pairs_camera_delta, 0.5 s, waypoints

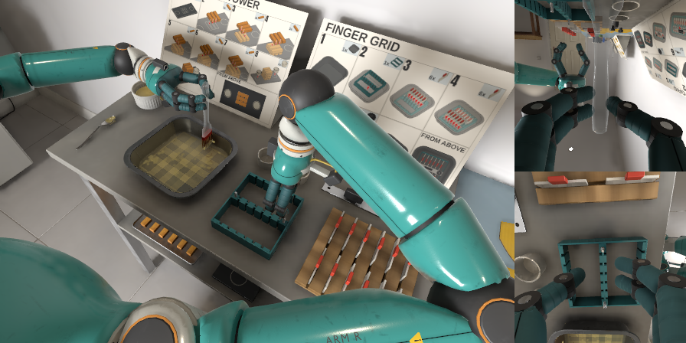R 54 49 580, -4 62 78, -51 66 -55, 33, tips 0 -26 146, 12 24 147, -12 24 147. L -117 -162 666, 85 46 -27, 53 -66 53, 12, tips 0 15 144, 12 -14 146, -12 -14 146. Camera 594, 4 -62 -78

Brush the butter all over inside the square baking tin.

R: position x=+0 y=+0 z=+0 grip=+1 thumb thumb_x=+0 thumb_y=+0 thumb_z=+0 index index_x=+0 index_y=+0 index_z=+0 middle middle_x=+0 middle_y=+0 middle_z=+0 | L: position x=-46 y=-19 z=+15 rotation rx=+5.3 ry=-5.9 rz=+5.0 grip=-12 thumb thumb_x=+0 thumb_y=-27 thumb_z=-15 index index_x=+0 index_y=+21 index_z=-10 middle middle_x=+0 middle_y=+25 middle_z=-13
